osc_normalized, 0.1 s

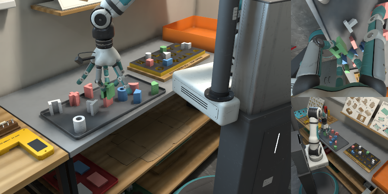R 284 419 909, 0 0 -100, 61 -79 0, 42, tips 0 -29 146, 104 -34 137, 17 24 146, -17 24 146, -109 -35 133. Base. Camera -677 764 1410, 78 -41 -48, -47 -88 -2

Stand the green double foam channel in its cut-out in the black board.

[0.094, -0.122, 0.012, 0.001, 0.001, 0.100, 0.51, 0.000, 0.000, 0.000, 0.000, 0.000, 0.000, 0.000, 0.000, 0.000, 0.000, 0.000, 0.000, 0.000, 0.000, 0.000, 0.000, 0.000, 0.000]
